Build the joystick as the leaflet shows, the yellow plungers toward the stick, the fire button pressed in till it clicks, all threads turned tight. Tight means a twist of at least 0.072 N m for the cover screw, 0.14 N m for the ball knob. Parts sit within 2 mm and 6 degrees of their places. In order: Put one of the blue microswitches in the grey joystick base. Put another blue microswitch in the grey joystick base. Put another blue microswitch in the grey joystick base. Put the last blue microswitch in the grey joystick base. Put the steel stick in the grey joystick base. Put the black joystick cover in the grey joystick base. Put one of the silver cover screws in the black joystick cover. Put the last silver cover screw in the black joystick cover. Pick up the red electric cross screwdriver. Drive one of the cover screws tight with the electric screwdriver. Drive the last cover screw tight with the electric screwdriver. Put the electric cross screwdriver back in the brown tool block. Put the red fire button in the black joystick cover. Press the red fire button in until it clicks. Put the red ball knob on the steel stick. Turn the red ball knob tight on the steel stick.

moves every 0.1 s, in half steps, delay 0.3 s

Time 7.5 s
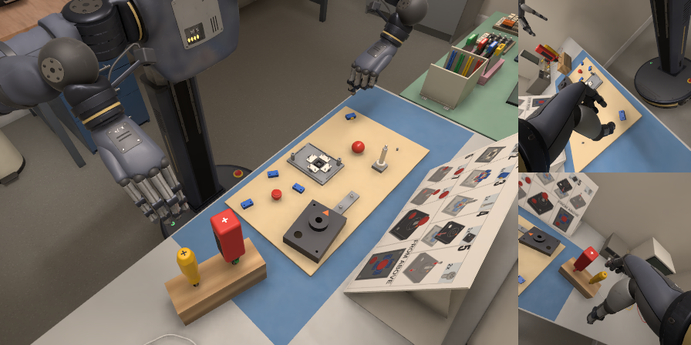C550 R452617338500600500571500430096t515488623i521606624m504606625r487607622l472604602e359589360 L562659454500600500587500550021t515478624i515428625m506456575r490460566l479461560e565596539

L498534500
hold
R500498502 L500502500
hold
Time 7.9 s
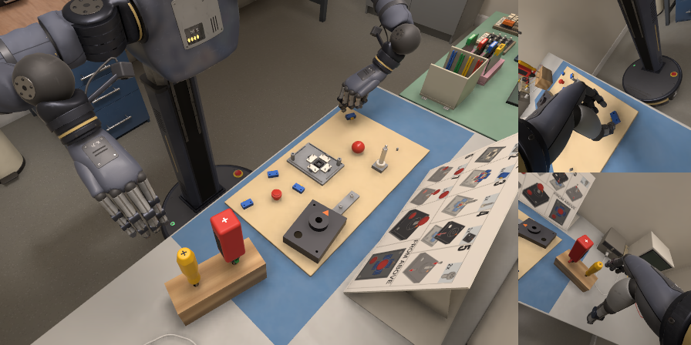C550 R446619335500600500571500430096t515488623i521606624m504606625r487607622l472604602e351588368 L559672453500600500595500531021t515478624i515428625m506456575r490460566l478461559e568602530

hold
L502510500
R500500500 L502522500
L500526500498500502500
